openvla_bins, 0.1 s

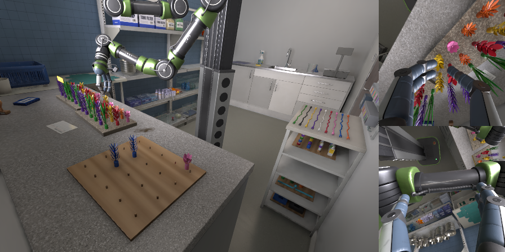R -232 -778 1014, -6 89 45, -91 14 -39, 126, tips 0 -75 146, 12 74 147, -12 74 147. L -453 -191 946, -6 89 45, -6 44 -89, 20, tips 0 19 145, 12 -17 146, -12 -18 146. Base. Camera 1324, 6 -89 -45

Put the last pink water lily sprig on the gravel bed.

129 128 128 128 128 128 255 128 128 128 128 128 128 128 128 128 141 135 118 128 128 128 67 128 128 128 128 128 128 128 128 128 128 128 128
